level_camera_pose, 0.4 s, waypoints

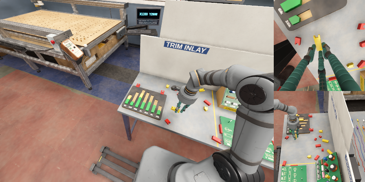R 287 623 355, 0 100 0, 1 0 100, 27. Base. Camera 680, 0 77 64, 100 0 0
R572656339500600500501500600027 B500500500

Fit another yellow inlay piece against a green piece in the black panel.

R554656355499600500428499570024
